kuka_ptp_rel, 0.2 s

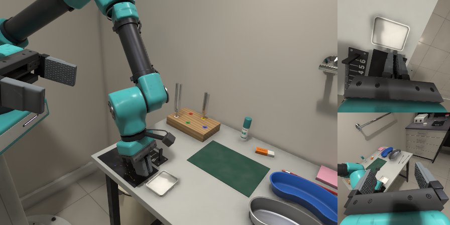R joints -17 10 145 23 -53 149, 495 -224 339, 97 4 -23, 4 -100 0, 94. L joints -17 58 95 132 -22 -149, 608 -63 38, 27 -13 -95, -46 -89 -1, 8. Camera 700 -536 480, -6 88 -47, 99 10 6

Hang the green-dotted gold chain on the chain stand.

L: PTP_REL {A1 0.80, A2 0.55, A3 -0.35, A4 0.93, A5 0.97, A6 -3.95}
L: GRIP(9.0)
